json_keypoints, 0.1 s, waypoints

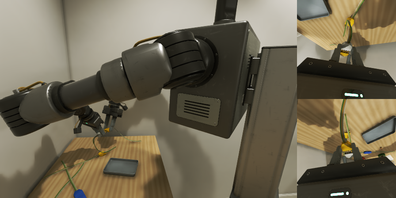R 565 103 137, -6 39 -92, -99 -17 -1, 31. L 554 163 139, 10 -52 -85, 99 17 1, 31. Base. Camera -96 552 500, 62 -75 -24, -77 -64 2
{"right": {"points": [572.1, 55.8, 247.3, 590.5, 107.2, 137.4, 539.9, 98.4, 136.8]}, "left": {"points": [542.4, 225.2, 240.8, 579.3, 167.6, 139.0, 528.9, 158.8, 138.5]}, "base": [0.0, 0.0, 0.000]}

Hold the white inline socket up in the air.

{"right": {"points": [570.3, 68.2, 246.4, 573.2, 117.0, 136.4, 553.5, 113.6, 136.1]}, "left": {"points": [543.5, 224.8, 241.5, 564.2, 164.9, 139.1, 543.6, 161.5, 139.0]}, "base": [-0.3, 0.0, -0.001]}
